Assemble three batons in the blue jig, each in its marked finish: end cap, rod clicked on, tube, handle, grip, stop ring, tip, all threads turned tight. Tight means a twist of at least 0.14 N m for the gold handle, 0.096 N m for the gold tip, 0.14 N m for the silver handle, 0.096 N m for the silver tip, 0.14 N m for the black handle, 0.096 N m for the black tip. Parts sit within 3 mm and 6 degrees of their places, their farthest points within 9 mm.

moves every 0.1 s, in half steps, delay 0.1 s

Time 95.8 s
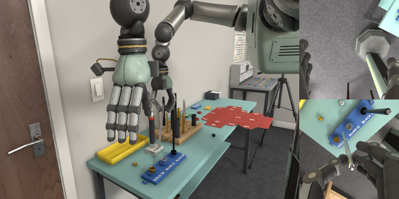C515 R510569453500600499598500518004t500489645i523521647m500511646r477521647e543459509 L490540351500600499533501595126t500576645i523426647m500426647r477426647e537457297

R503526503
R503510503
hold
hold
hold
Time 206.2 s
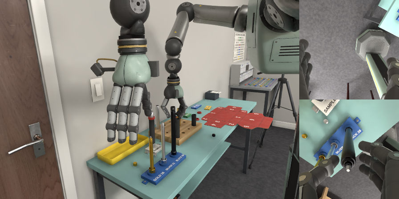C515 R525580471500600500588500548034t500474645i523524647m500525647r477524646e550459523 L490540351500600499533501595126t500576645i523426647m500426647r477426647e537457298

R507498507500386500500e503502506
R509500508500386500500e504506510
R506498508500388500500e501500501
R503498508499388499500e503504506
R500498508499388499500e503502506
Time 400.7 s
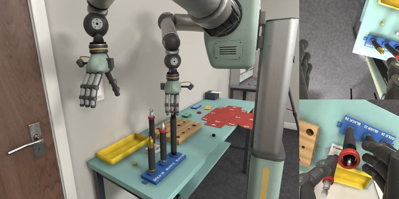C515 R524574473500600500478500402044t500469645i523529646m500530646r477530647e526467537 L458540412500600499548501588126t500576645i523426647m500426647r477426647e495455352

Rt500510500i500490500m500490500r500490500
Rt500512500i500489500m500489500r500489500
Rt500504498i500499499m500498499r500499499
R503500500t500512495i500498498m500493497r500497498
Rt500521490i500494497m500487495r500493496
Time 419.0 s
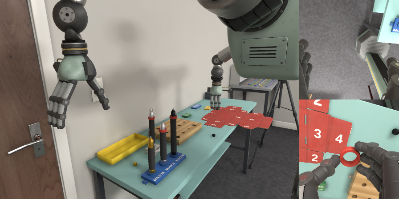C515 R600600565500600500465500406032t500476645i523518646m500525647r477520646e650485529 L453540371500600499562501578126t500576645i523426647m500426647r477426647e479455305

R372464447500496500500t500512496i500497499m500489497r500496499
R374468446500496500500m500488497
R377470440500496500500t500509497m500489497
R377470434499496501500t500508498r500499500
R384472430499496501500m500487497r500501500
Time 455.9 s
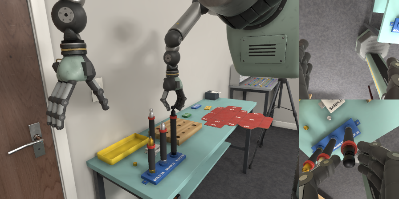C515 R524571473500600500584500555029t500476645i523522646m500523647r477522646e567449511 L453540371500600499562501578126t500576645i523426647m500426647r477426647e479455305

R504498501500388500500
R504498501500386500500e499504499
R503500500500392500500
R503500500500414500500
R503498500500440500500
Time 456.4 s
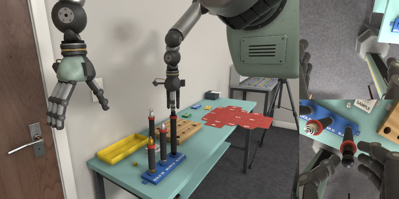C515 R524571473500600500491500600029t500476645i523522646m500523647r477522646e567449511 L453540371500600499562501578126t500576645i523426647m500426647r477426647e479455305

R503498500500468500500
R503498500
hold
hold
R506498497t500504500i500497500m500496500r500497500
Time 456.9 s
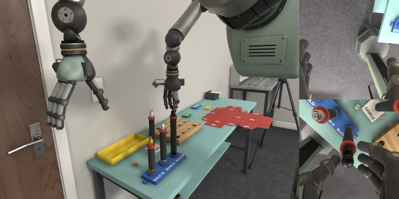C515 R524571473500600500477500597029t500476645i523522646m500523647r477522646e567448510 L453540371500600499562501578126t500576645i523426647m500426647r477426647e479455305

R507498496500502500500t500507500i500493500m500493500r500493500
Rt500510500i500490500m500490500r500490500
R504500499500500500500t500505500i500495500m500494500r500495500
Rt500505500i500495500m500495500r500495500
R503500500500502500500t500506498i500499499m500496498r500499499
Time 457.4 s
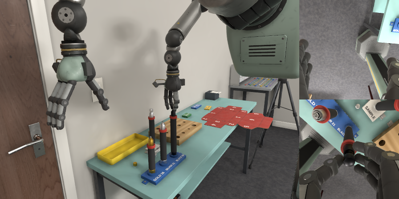C515 R524571473500600500478500597016t500482645i523514647m500516647r477514647e567448510 L453540371500600499562501578126t500576645i523426647m500426647r477426647e479455305

R503500500500520500500t500512495i500496498m500493497r500496498
R503500500500544500500t500516492i500494497m500490495r500494497
R503500500500574500500m500489496
R501498501500598500500t500514494i500495499m500485495r500495499
R501498501500608503500t500512495
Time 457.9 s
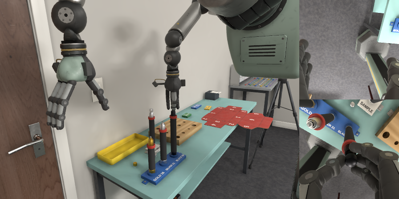C515 R524571473501600500520500598014t500487643i523508644m500518647r477508644e568452512 L453540371500600499562501578126t500576645i523426647m500426647r477426647e479455305

R501498501500610503500e507520513
R501498501500612500500m500483494
R503498503500612500500
R504498501501610501500
R504498501501610501500
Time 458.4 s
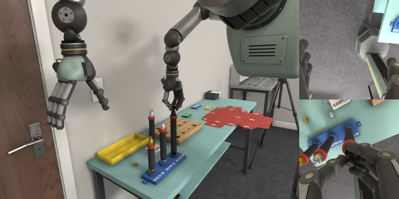C515 R524571473500600500595500533013t500487644i523506644m500518647r477505644e570459516 L453540371500600499562501578126t500576645i523426647m500426647r477426647e479455305

R503498503500612500500
R503498503499610501500e507522510
R504498501501610501500
R504498501501610501500
R504498501501610501500e504520504
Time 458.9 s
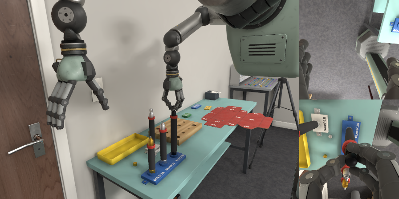C515 R524571474500600500569500427013t500487644i523506644m500518647r477505644e572465519 L453540371500600499562501578126t500576645i523426647m500426647r477426647e479454305

R504500501501612501500
R506498500501610501500
R506498500501610501500e503512506
R506500500501610501500e496492496
R504500501501612501500
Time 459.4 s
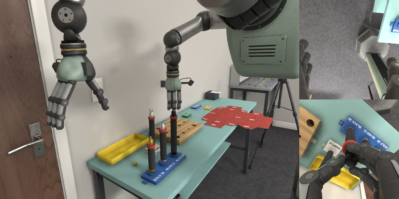C515 R524571474500600500482500402014t500487644i523506644m500518647r477505644e573468520 L453540371500600499562501578126t500576645i523426647m500426647r477426647e479455305

R506498500500612500500i500499500m500482494r500499500e501506501
R504498499500610500500e497492500
R504498499501610501500
R504498499501612501500e499514499
R504498499500612500500e497496497
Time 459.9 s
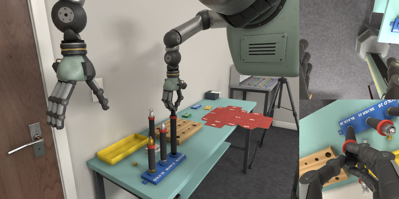C515 R524571473500600500406500467013t500487644i523505644m500518647r477505644e573470520 L453540371500600499562501578126t500576645i523426647m500426647r477426647e479455305

R504498499500606500500e494490494
R504498499501586501500
R504498499500560500500
R503498500500532500500
hold
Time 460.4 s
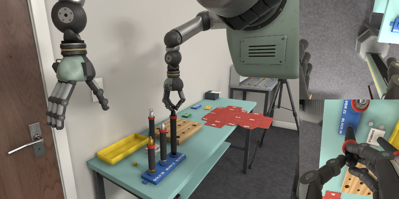C515 R525571473500600500409500542013t500487644i523505644m500518647r477505644e573470520 L453540371500600499562501578126t500576645i523426647m500426647r477426647e479455305

hold
Rt500511496m500481493
Rt500509497m500485495
Rt500503499m500495499
R503500500500502500500t500500499m500501500
Rt500500499i500501500r500501500
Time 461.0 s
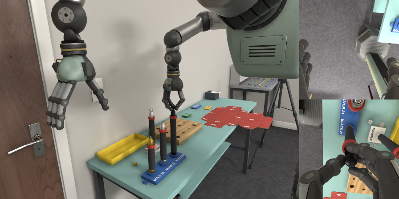C515 R524571473500600500411500545016t500486644i523505644m500520648r477505644e573470520 L453540371500600499562501578126t500576645i523426647m500426647r477426647e479455305

R504500501500496500500t500499499i500502500m500501499r500502500
R504498501500476500500t500499500m500501500
R503498503500454500500t500497500i500504500m500503500r500504500
R501498501499426499500t500492500i500511501m500506499r500511501e494482494
R500498503499402499500t500490500i500513502m500505499r500514502
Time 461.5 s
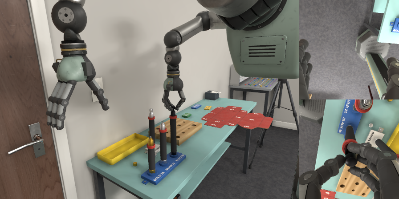C515 R524571473500600500401500512022t500483644i523510644m500523647r477509644e572468520 L453540371500600499562501578126t500576645i523426647m500426647r477426647e479455305

R497498503500390500500t500493500i500512502m500502499r500512502e491474492
R499498501499388501500t500497501m500499500
R500498500500388500500t500499501i500504501m500497500r500504501
R501498499500388500500m500498500e490480490
R501498499499386499500
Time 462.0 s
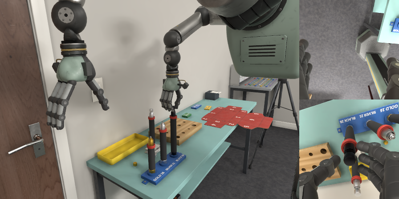C515 R523571473500600500440500420029t500476645i523521646m500523646r477521646e571462517 L453540371500600499562501578126t500576645i523426647m500426647r477426647e479455305

R503498500499388499500e491474489
R504500499500386500500
R503498500500388500500
R504498501500388500500e491474486
R504498501500388500500i500501500
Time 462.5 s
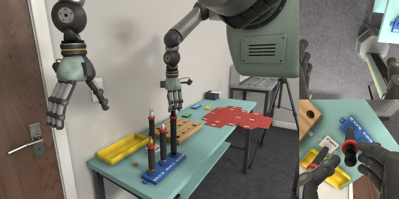C515 R523571473500600500541500409029t500476645i523522646m500523646r477522646e569455514 L453540371500600499562501578126t500576645i523426647m500426647r477426647e479455305

R504498499499388499500
R503498500499390499500e490474482
R504500501500388500500e494482489
R503498500499388501500e500500500
R503498500499388501500
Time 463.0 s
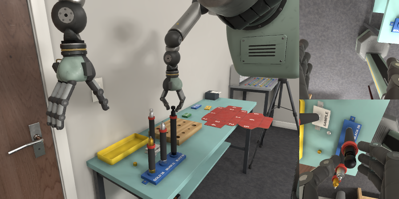C515 R524571473500600500600500491029t500476645i523522646m500523646r477522646e567450512 L453540371500600499562501578126t500576645i523426647m500426647r477426647e479455305

R503498503500388500500e500506503
R504498501500388500500
R503500500500390500500e497502497
R503500500500386500500
R503498500500386500500e500506503
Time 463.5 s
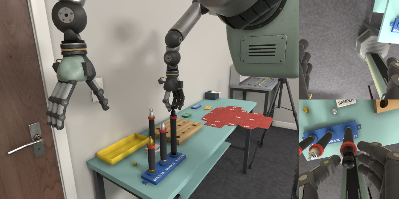C515 R524571474500600500556500583029t500476645i523523646m500523646r477522646e567450511 L453540371500600499562501578126t500576645i523426647m500426647r477426647e479455305

R503496500500388500500
R503500500499392499500
R501500501500416500500
R503498500500442500500
R504498499500468500500
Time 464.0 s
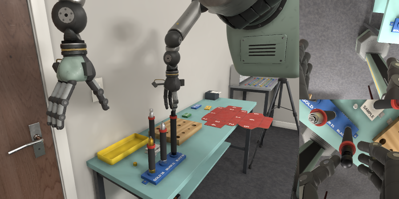C515 R523571473500600500474500597029t500476645i523523646m500523646r477522646e566448509 L453540371500600499562501578126t500576645i523426647m500426647r477426647e479455305

hold
hold
R506498500t500502500i500499500m500499500r500499500
R507498496t500505500i500496500m500495500r500496500
Rt500508500i500492500m500492500r500492500
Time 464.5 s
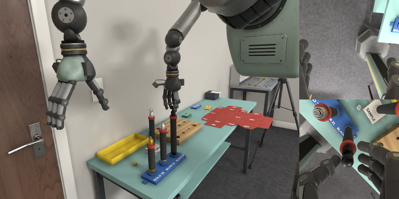C515 R524571473500600500470500595027t500477645i523521646m500522646r477521646e566447509 L453540371500600499562501578126t500576645i523426647m500426647r477426647e479455305

Rt500505500i500490500m500490500r500491500
Rt500505500i500496500m500495500r500496500
R504498501500504500500t500501500i500495500m500500499r500496500
R504498501500520500500t500506498i500499500m500497499r500499500
R503500500500544500500t500512495i500496498m500493497r500496498
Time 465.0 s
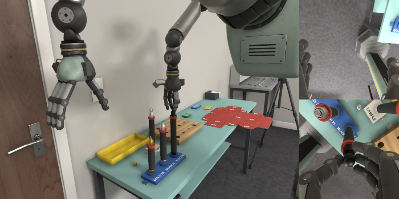C515 R524571473500600500481500598016t500483645i523513646m500517647r477513646e566448510 L453540371500600499562501578126t500576645i523426647m500426647r477426647e479455305

R501500499500576500500t500517493i500494497m500490497r500494497
R501498499500598503500t500515493m500489496
R501498501501608501500i500496499m500487496r500496499
R503498503500612500500t500512495m500485495r500497500
R501498501500612500500m500484495r500498500
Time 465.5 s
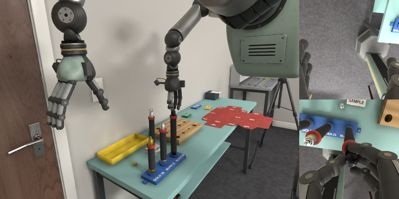C515 R524571473500600500561500579014t500487643i523507644m500518647r477507644e568455514 L453540371500600499562501578126t500576645i523426647m500426647r477426647e479455305

R501498501501612501500i500499500e506522511
R503498500501612501500
R504498501500614503500
R503498503500612503500e509522511
R503498503500612500500
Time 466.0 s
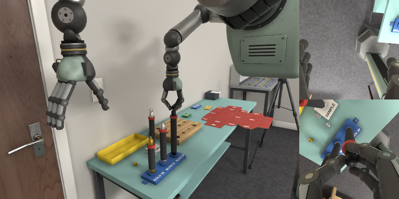C515 R524571473500600500599500486014t500487644i523506644m500518647r477506644e571461517 L453540371500600499562501578126t500576645i523426647m500426647r477426647e479455305

R504498501500614500500
R504498501501614501500t500512495i500499500m500483495r500499500
R504500501501612501500e506520508
R504498501501612501500
R504498501501612501500
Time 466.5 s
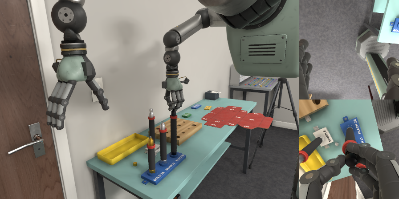C515 R524571474500600500526500403014t500487644i523505644m500518648r477505644e572467519 L453540371500600499562501578126t500576645i523426647m500426647r477426647e479454305

R506500503501614501500t500513495i500499500m500482494r500499500e506520506
R506500500501612501500e499494499
R507500499501612501500
R506498500501612501500t500512495m500483495e499506499
R506500500500614500500t500510495i500501500m500485495r500501500e494492494
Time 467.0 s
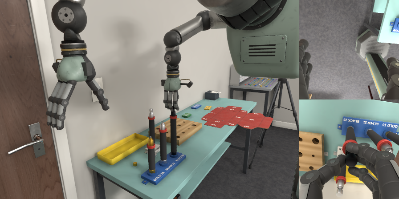C515 R524571474500600500436500423014t500487644i523504644m500518648r477504644e573469520 L453540371500600499562501578126t500576645i523426647m500426647r477426647e479455305

R504500499500612500500t500509496m500486495
R504500499500612500500t500507497i500502501m500486496r500502501e499512499
R504500499500612500500m500485495r500502501e497506497
R503498500501608501500t500508497m500484495e496492499
R503500500501586501500t500509497
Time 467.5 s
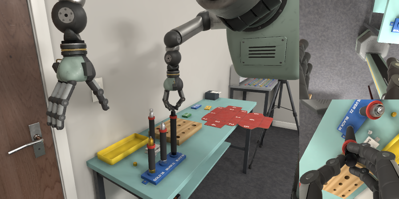C515 R524571473500600500403500525014t500486645i523506645m500518648r477506645e573469520 L453540371500600499562501578126t500576645i523426647m500426647r477426647e479455305

R503500500500562500500
R504500499500532500500m500487496
hold
Rt500508497i500501500m500488496
Rt500507497r500501500
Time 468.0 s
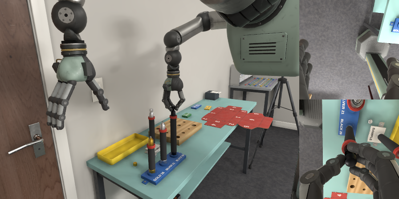C515 R524571473500600500410500544014t500486645i523507645m500518648r477506645e573470520 L453540371500600499562501578126t500576645i523426647m500426647r477426647e479454305

R503498500t500505498m500491497 L503494500
Rt500502499m500497499
R503498500500500500500t500500499m500501500
Rt500499500
R503498500500496500500i500501500m500501500r500501500
R503498503500478500500t500499500i500502500r500502500
R503498503500454500500t500497500i500504500m500503500r500504500
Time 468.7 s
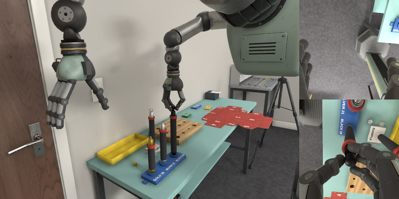C515 R524571473500600500409500541018t500484645i523507645m500520648r477507645e573470520 L453539371500600499562501578126t500576645i523426647m500426647r477426647e479454305

R503498503499424499500t500493500i500509501m500505499r500509501
R501500501499400499500t500492500i500512502m500506499r500512502e491480494
R500500503500388500500i500511502m500503499r500511502
R499498501500384500500i500507501m500500499r500507501
R500498500499388499500t500499500m500498500e490476490
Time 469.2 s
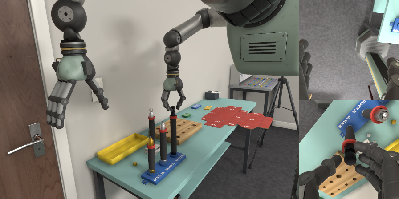C515 R524571474500600500413500450031t500476645i523521646m500524647r477521646e572465519 L453540371500600499562501578126t500576645i523426647m500426647r477426647e479454305

R500498500500386500500i500502500r500502500
R503500500500386500500 L504498501
R504500499499386499500e491476489
R504498499499388499500
R503498500500384500500
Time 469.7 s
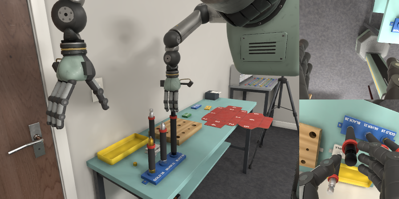C515 R524571474500600500491500400029t500476645i523522647m500523647r477522647e569458516 L453540371500600499562501578126t500576645i523426647m500426647r477426647e479454305

R503498500499386501500e493474487
R504498501499386499500
R504498501500386500500
R503498500500384500500e490474485
R503498500500386500500e493484490
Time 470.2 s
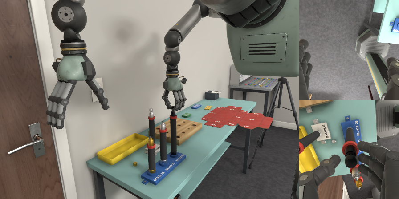C515 R524571474500600500584500445029t500476645i523522647m500523647r477522647e567451512 L453540371500600499562501578126t500576645i523426647m500426647r477426647e479454305

R503498500500388500500e497496497
R504500501499386499500
R504500501499386499500e499500499
R503498500500386500500
R503498500500386500500e501508504
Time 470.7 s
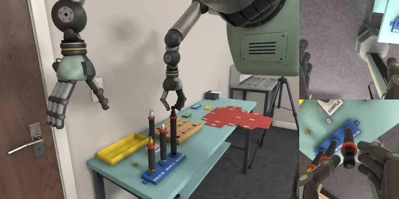C515 R524571474500600500583500556029t500476645i523522647m500523647r477522647e567450511 L453540371500600499562501578126t500576645i523426647m500426647r477426647e479454305

R503498500500386500500
R504500501499386499500e500504503
R503498500499384499500
R503500500499390501500
R503498500499412501500
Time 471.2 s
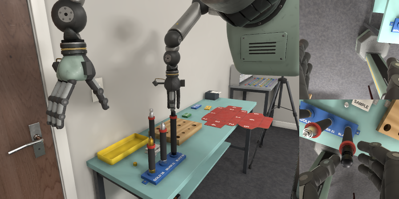C515 R524571474500600500501500600029t500476645i523522647m500523647r477522647e567449511 L453540371500600499562501578126t500576645i523426647m500426647r477426647e479454305

R503498500500438500500
R503498500500468500500
hold
hold
hold
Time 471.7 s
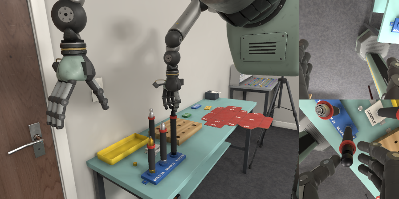C515 R524571474500600500463500593029t500476645i523522647m500523647r477522647e566447510 L453540371500600499562501578126t500576645i523426647m500426647r477426647e479454305

hold
R503500500
hold
R503500500
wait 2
R507500496t500503500i500498500m500498500r500498500
R508500491t500506500i500495500m500494500r500495500
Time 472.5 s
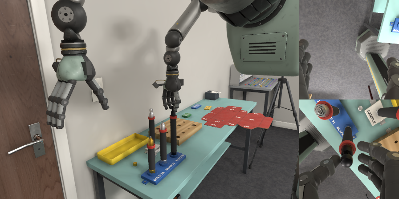C515 R524571474500600500463500593029t500476645i523522647m500523647r477522647e566447510 L453540371500600499562501578126t500576645i523426647m500426647r477426647e479454305

Ri500492500m500491500r500492500
Rt500506500i500495500m500494500r500495500
Rt500506500i500495500m500494500r500495500
R504498501500504500500t500504500i500498500m500499500r500498500
R503498500500520500500t500506497i500497499m500495498r500497499
